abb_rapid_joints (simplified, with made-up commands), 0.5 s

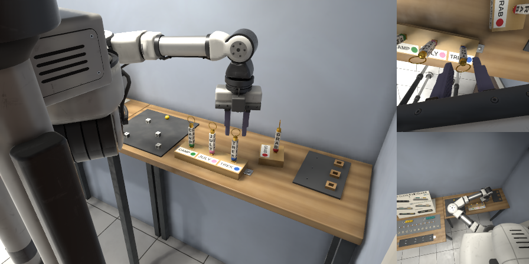R joints -57 92 83 126 84 94 77, 622 -42 925, 0 0 -100, 55 -84 0, 33. Torso joints 617. Base. Camera 50 -386 1323, 66 54 -52, 63 -77 -1
MoveAbsJ [-56.9,92.3,82.8,126.2,83.6,94.5,77.1], v10, fine, tool0;
g_MoveTo 32.7;
Set_torso [617.3];
Set_base [0.0,0.0,0.0];

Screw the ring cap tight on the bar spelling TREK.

MoveAbsJ [-57.1,95.3,84.1,126.2,81.9,91.9,12.3], v30, fine, tool0;
Set_torso [616.0];
